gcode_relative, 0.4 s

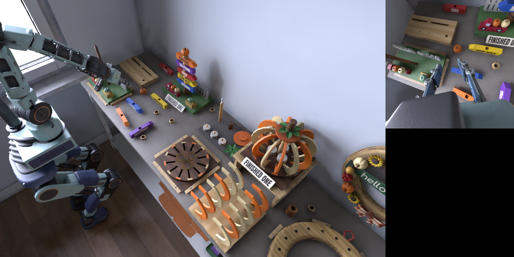R 455 12 149, 49 28 -83, 50 -87 0, 48. Base. Camera 92 -1027 1053, 39 49 -78, 77 -64 -1

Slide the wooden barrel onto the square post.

M100 (base) 0.0 -47.3 0.0
